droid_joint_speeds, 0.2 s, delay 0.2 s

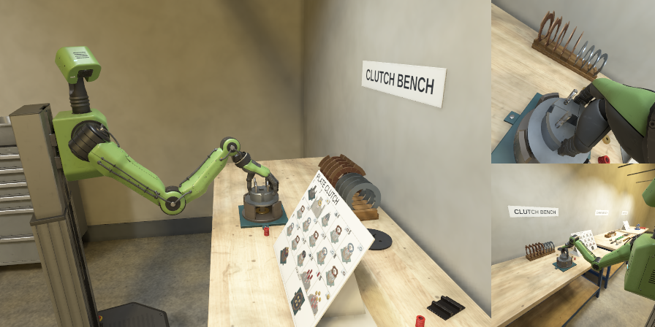R joints 41 11 92 -96 17, 648 -252 108, 3 4 -100, 94 -35 1, 75, tips 14 6 125, 21 94 127, 4 98 125, -12 94 122. Torso joints 681. Base. Camera 171 -1427 646, 32 89 -32, 94 -35 -5

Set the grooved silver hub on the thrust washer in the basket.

[-0.05, 0.00, -0.02, 0.07, 0.01, 0.38, 0.000, 0.000, 0.000, 0.000, 0.000, 0.000, 0.000, 0.000, 0.000, 0.000, 0.000, 0.000, 0.000, 0.000, 0.000, 0.00]
